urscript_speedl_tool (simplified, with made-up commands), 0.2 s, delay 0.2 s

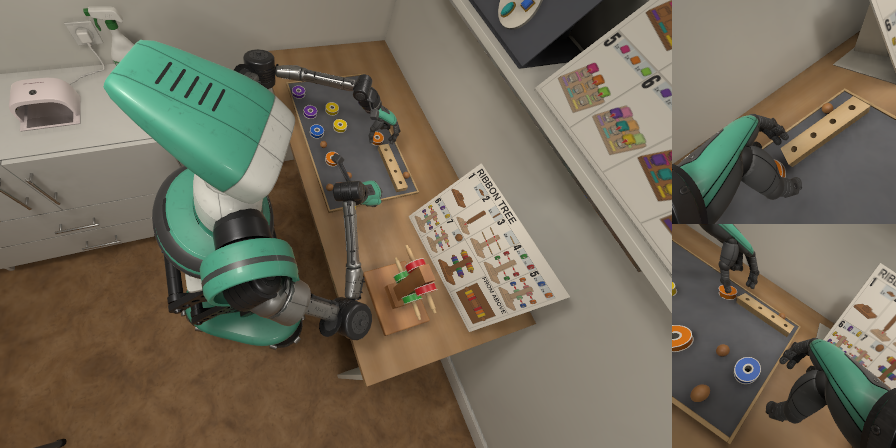R 193 888 522, -9 98 19, 90 0 43, 61, tips 15 9 124, 24 85 125, 6 85 125, -10 40 66, -21 39 60. L 285 902 781, 2 98 -19, -99 -1 -15, 61, tips 15 -9 124, 24 -84 125, 6 -85 125, -10 -40 66, -21 -40 59. Base. Camera 1783, 12 90 43, 99 -13 0

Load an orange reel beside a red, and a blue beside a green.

right: speedl(in_tool([0.085, 0.031, 0.034, -0.01, -0.25, -0.05]), a=5)
right: rq_move(93)
right: set_thumb([0.000, 0.000, 0.000])
right: set_index([0.000, 0.000, 0.000])
right: set_middle([0.000, 0.000, 0.000])
right: set_ring([0.000, 0.000, 0.000])
right: set_little([0.000, 0.000, 0.000])
left: speedl(in_tool([-0.077, -0.011, 0.017, 0.01, -0.23, 0.06]), a=5)
left: rq_move(94)
left: set_thumb([0.000, 0.000, 0.000])
left: set_index([0.000, 0.000, 0.000])
left: set_middle([0.000, 0.000, 0.000])
left: set_ring([0.000, 0.000, 0.000])
left: set_little([0.000, 0.000, 0.000])
set_base([0.000, 0.000, 0.00])
